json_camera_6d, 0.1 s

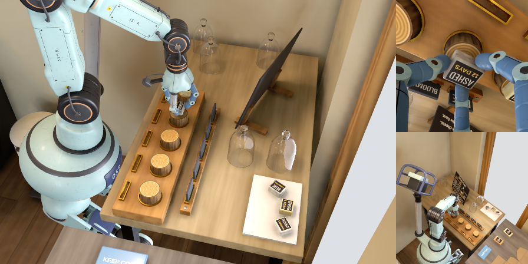R -60 -79 1340, -1 69 73, 24 -70 67, 34, tips 0 -23 146, 23 13 146, -23 13 146. Base. Camera 1013, 0 -69 -72
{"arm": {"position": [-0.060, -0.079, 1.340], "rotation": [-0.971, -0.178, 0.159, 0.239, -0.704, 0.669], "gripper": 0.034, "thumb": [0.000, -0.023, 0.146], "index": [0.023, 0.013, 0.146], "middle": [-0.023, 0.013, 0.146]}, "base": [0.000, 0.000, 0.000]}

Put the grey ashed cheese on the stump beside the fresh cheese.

{"arm": {"position": [-0.061, -0.074, 1.345], "rotation": [-0.971, -0.183, 0.155, 0.239, -0.703, 0.670], "gripper": 0.020, "thumb": [0.000, -0.017, 0.143], "index": [0.012, 0.009, 0.142], "middle": [-0.012, 0.008, 0.142]}, "base": [0.000, 0.000, 0.000]}
